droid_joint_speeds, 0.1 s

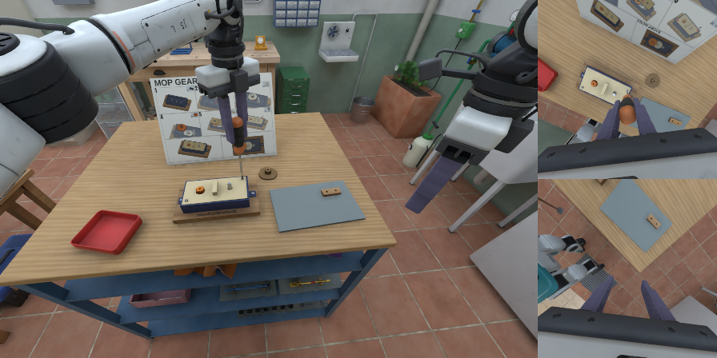R joints 100 58 -79 110 -78 106 9, 410 -270 1089, 0 0 -100, 72 -70 0, 64. L joints 102 6 -91 39 -82 99 -102, 608 101 1080, 0 0 -100, 69 -72 0, 29. Torso joints 398. Camera 152 3 1370, 71 2 -70, 3 -100 0

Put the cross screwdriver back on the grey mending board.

[-0.25, 0.06, 0.25, 0.06, 0.28, -0.55, -0.39, 0.50, 0.21, -0.06, 0.09, -0.16, 0.06, 0.19, -0.11, 1.00, 0.000]
